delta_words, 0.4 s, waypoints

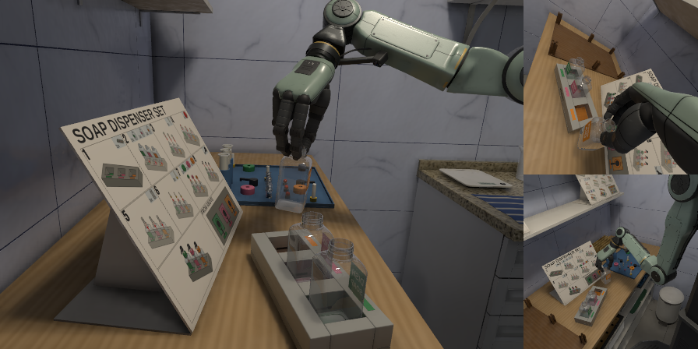R 74 143 678, -9 99 5, -59 -1 -81, 24, tips 20 35 148, 30 78 150, 8 78 150, -14 51 67. Base. Camera 341, 1 28 96, 100 -4 0

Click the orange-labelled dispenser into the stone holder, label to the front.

R left 6 down 3 near 90 tipaway 3 ccw 27 tipright 1 close 15t500507498i500496499m500497499r500500500 B500500500
